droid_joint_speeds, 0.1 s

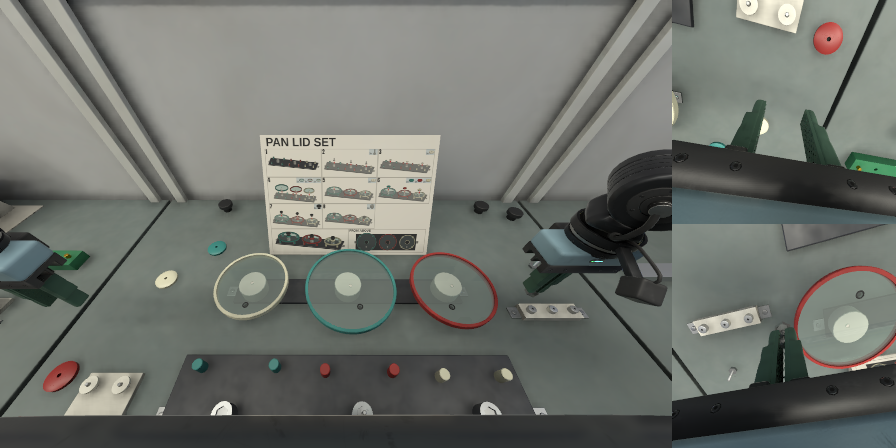R joints 115 77 -87 127 -87 94 -130, 378 -355 135, 0 0 -100, 1 100 0, 4. L joints 112 92 -82 124 94 -96 32, 348 450 148, 0 0 -100, 0 100 0, 40. Torso joints 434. Base. Head 0 46. Camera 180 0 495, 70 0 -72, 0 -100 0

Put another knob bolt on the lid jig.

[0.02, -0.02, 0.01, 0.05, 0.01, 0.03, 0.08, 1.00, -0.01, 0.06, -0.01, -0.01, 0.00, 0.03, -0.07, 0.63, 0.000, -0.062, 0.063, 0.00, 0.00, 0.00]
